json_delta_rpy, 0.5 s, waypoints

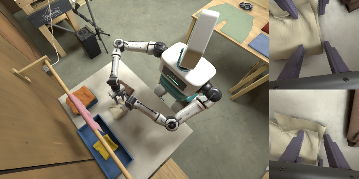R 484 -215 26, 9 21 -97, -99 -2 -10, 50. L 481 -126 26, 11 -21 -97, -99 -2 -11, 51. Base. Camera 611 214 1152, -24 -35 -91, -78 62 -4

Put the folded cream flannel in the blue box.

{"right": {"position": {"x": 0.3, "y": 0.2, "z": -8.1}}, "left": {"position": {"x": 0.9, "y": -0.8, "z": -7.0}}}
